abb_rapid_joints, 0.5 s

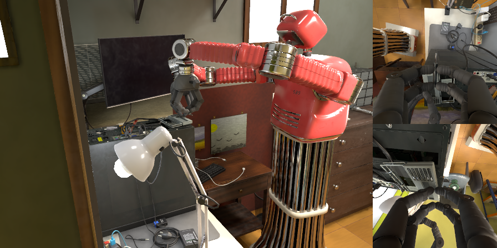R joints 86 26 -66 83 -80 78 41, 578 -2 432, 5 60 -80, -96 -19 -20, 0, tips 19 -9 145, 18 8 144, -18 6 146, -18 -4 146. L joints 114 17 -100 68 -70 94 61, 588 86 458, 1 0 -100, 98 19 1, 3, tips 19 10 131, 18 -9 131, -18 -9 131, -18 10 131. Torso joints 487. Camera 841 1113 758, -22 -92 -31, -97 24 -3
T_ROB_R: MoveAbsJ [86.1,26.4,-66.2,83.0,-79.9,78.1,40.6], vmax, fine, tool0;
T_ROB_R: g_MoveTo 0.3;
T_ROB_R: Set_thumb [18.7,-8.6,145.3];
T_ROB_R: Set_index [18.4,7.6,144.1];
T_ROB_R: Set_middle [-18.4,6.0,145.7];
T_ROB_R: Set_ring [-18.4,-4.5,146.0];
T_ROB_L: MoveAbsJ [113.6,16.7,-100.0,67.5,-69.8,94.5,60.9], vmax, fine, tool0;
T_ROB_L: g_MoveTo 2.5;
T_ROB_L: Set_thumb [18.7,10.0,130.6];
T_ROB_L: Set_index [18.4,-8.6,130.8];
T_ROB_L: Set_middle [-18.4,-8.9,130.9];
T_ROB_L: Set_ring [-18.4,9.8,131.1];
Set_torso [486.7];

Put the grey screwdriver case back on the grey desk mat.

T_ROB_R: MoveAbsJ [86.4,28.4,-65.3,82.0,-78.6,79.7,38.1], vmax, fine, tool0;
T_ROB_R: g_MoveTo 0.5;
T_ROB_R: Set_thumb [18.7,9.4,135.3];
T_ROB_R: Set_index [18.4,-15.4,131.0];
T_ROB_R: Set_middle [-18.4,-22.1,128.6];
T_ROB_R: Set_ring [-18.4,24.6,126.9];
T_ROB_L: g_MoveTo 0.1;
T_ROB_L: Set_thumb [18.7,7.9,129.5];
T_ROB_L: Set_index [18.4,-1.6,126.8];
T_ROB_L: Set_middle [-18.4,-3.1,127.9];
T_ROB_L: Set_ring [-18.4,2.3,126.6];
